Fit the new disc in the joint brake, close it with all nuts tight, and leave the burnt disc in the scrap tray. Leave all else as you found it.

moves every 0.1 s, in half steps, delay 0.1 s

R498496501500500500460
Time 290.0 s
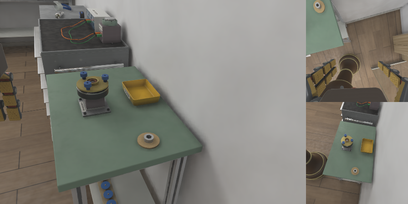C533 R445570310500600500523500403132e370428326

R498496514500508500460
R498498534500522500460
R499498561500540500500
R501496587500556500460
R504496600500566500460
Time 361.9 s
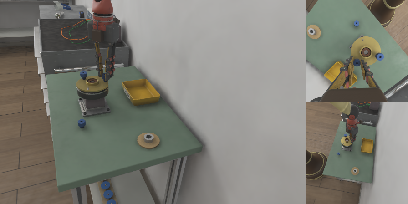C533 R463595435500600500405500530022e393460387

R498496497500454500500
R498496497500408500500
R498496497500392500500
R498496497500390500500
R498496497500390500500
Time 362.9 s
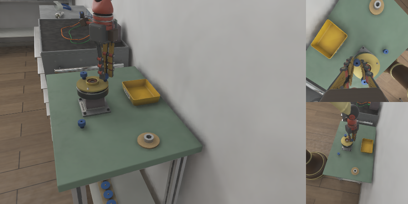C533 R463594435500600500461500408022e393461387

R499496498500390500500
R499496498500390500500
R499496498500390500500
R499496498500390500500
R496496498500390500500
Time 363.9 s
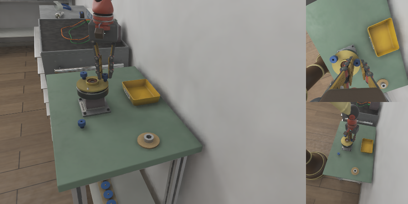C533 R464594435500600500598500519022e393460387

R496496498500390500500
R496494498500390500500
R496494498500390500500
R498494497500390500500
R498494497501390502500
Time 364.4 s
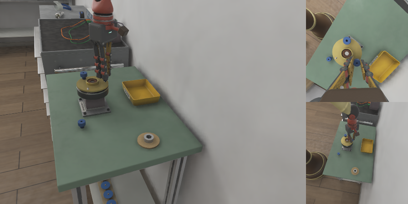C533 R463594435500600500543500590022e392460387

R498492497501398502500
R498494497500436500500
hold
R498496497500496500500
hold
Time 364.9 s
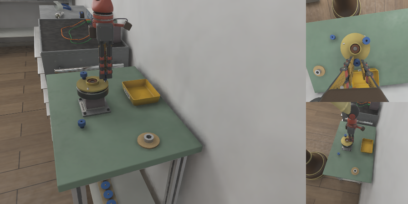C533 R463594435500600500466500594022e392460387

hold
R499474496502518499500
R498454491502540499500
R502448466500566500500
R506462435498588501500
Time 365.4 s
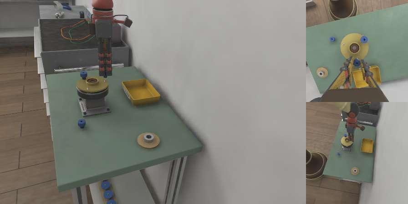C533 R464589434501600500479500598022e391457385

R513478415501598502500
R513492409500598500500
R513498409498598501500
R513506412498600501500
R510532427498600501500
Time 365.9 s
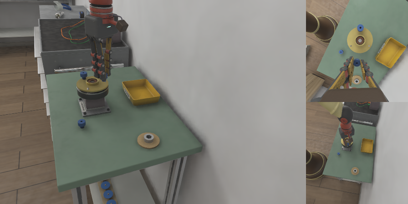C533 R467584414500600501562499579022e391451374

R504560446497598500500
R501580469497598500500
R502584486499598498500
R498588494499600498500
R496584495500596497500
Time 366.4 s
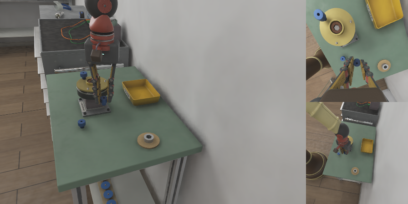C533 R469601401499600500600501497022e398459371

R498572497502582499500
R499554498502562499500
R496536498502534499500
R496522498502512499500
R499508498
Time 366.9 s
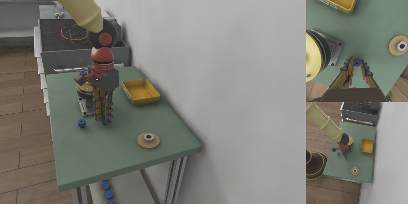C533 R469620401500600500578500437022e404470373

hold
hold
R499498498500500500516
hold
hold
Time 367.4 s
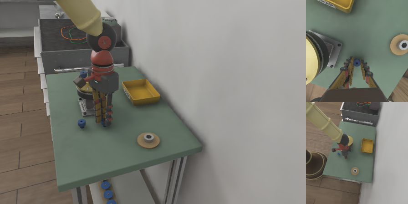C533 R469621401500600500577500436022e405472373

hold
hold
R498496497
hold
hold
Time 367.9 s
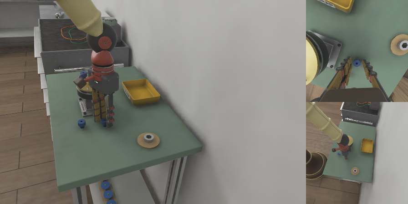C533 R469622401500600500577500436038e405472373

hold
hold
R499476498500506500500
R499452498500518500500
R499428498499552498500
R496416498500584500500
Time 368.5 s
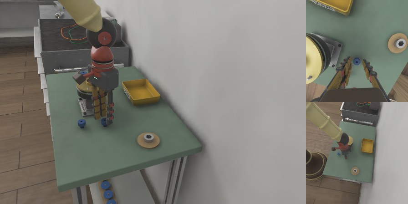C533 R469619401500600500574500433038e403468373

R498410497500598500500
R497410500500602503500
R493414508500602503500
R485420519500602500500
R468442537500602500500
